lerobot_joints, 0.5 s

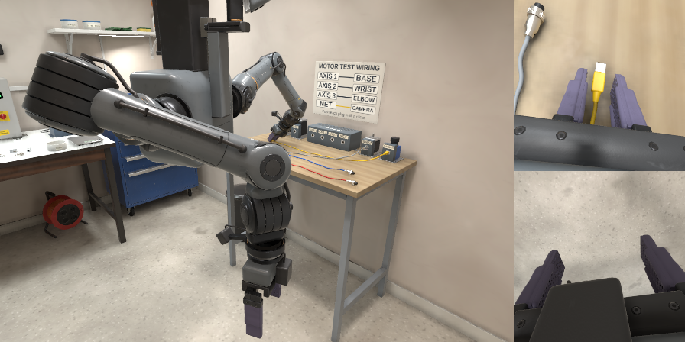R joints -39 117 24 116 -64 11 133, 402 -418 41, 0 0 -100, 0 -100 0, 94. L joints -8 114 -63 83 -57 3 49, -9 832 18, -61 36 -71, 50 86 0, 30. Torso joints 386. Base. Camera 560 -856 497, -34 87 -36, 93 37 0
{"right_j1.pos": -39.2, "right_j2.pos": 117.5, "right_j3.pos": 23.8, "right_j4.pos": 115.6, "right_j5.pos": -64.3, "right_j6.pos": 11.1, "right_j7.pos": 132.9, "right_grip.pos": 100, "left_j1.pos": -7.9, "left_j2.pos": 113.6, "left_j3.pos": -63.3, "left_j4.pos": 83.1, "left_j5.pos": -57.2, "left_j6.pos": 3.1, "left_j7.pos": 49.2, "left_grip.pos": 32, "t1.pos": 386.2, "forward.pos": 0.0, "left.pos": 0.0, "turn_left.pos": 0.0}

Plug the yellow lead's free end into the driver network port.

{"right_j1.pos": -39.2, "right_j2.pos": 117.5, "right_j3.pos": 23.8, "right_j4.pos": 115.6, "right_j5.pos": -64.3, "right_j6.pos": 11.1, "right_j7.pos": 132.9, "right_grip.pos": 100, "left_j1.pos": -8.0, "left_j2.pos": 113.5, "left_j3.pos": -63.3, "left_j4.pos": 83.1, "left_j5.pos": -57.1, "left_j6.pos": 3.1, "left_j7.pos": 49.2, "left_grip.pos": 0, "t1.pos": 386.1, "forward.pos": 0.0, "left.pos": 0.0, "turn_left.pos": 0.0}
